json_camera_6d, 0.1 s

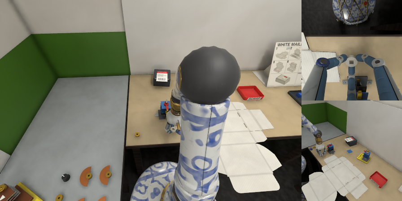R 118 150 745, 0 69 73, -90 -32 31, 25, tips 0 -22 146, 18 10 147, -18 10 147. Base. Head -15 47. Camera 691, 0 -68 -73
{"arm": {"position": [0.118, 0.150, 0.745], "rotation": [-0.444, 0.653, -0.613, -0.896, -0.322, 0.306], "gripper": 0.025, "thumb": [0.000, -0.022, 0.146], "index": [0.018, 0.010, 0.147], "middle": [-0.018, 0.010, 0.147]}, "base": [0.000, 0.000, 0.000], "head": [-0.258, 0.822]}

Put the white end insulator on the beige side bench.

{"arm": {"position": [0.118, 0.167, 0.762], "rotation": [-0.444, 0.655, -0.611, -0.896, -0.322, 0.305], "gripper": 0.011, "thumb": [0.000, -0.017, 0.145], "index": [0.010, 0.006, 0.144], "middle": [-0.010, 0.005, 0.144]}, "base": [0.000, 0.000, 0.000], "head": [-0.258, 0.822]}
